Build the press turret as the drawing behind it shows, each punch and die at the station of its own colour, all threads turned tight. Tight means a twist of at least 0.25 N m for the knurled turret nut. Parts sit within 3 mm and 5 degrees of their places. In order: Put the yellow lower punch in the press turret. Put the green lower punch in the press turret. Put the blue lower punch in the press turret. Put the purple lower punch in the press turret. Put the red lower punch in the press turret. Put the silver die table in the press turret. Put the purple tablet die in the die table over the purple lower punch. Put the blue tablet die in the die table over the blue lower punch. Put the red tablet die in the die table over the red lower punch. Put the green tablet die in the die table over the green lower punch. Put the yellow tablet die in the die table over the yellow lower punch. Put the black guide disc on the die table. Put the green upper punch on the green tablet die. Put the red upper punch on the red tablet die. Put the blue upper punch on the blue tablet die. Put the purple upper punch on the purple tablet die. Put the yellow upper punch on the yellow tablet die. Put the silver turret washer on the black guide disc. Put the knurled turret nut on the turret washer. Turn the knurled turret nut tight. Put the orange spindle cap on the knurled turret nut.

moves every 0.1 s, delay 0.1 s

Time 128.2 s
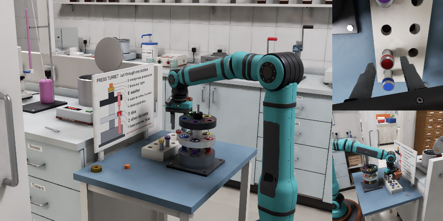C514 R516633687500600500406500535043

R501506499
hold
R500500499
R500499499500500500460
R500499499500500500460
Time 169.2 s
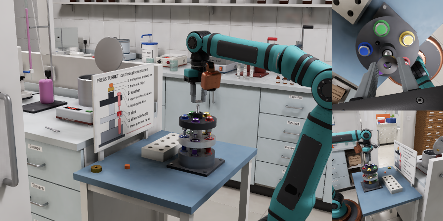C514 R533588639500600500593500537033

R500509499
R500511499
R501512499500499500500
R501514499
R501517499
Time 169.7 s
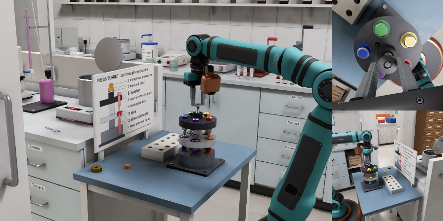C514 R533592639500600500593500537033

R501518499
R501516499
R501510499
hold
hold
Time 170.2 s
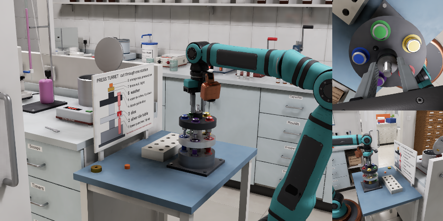C514 R533599639500600500593500537033

hold
R501500499500500500510
hold
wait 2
R501496499
R500486499
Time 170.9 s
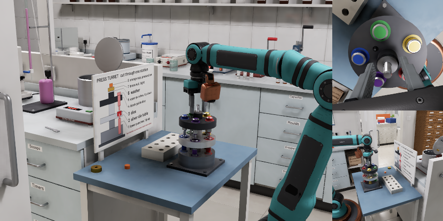C514 R533599639500600500593500537043

R499474498
R492464492501499500500
R483461483501498501500
R470472470503495501500
R459490460504493502500
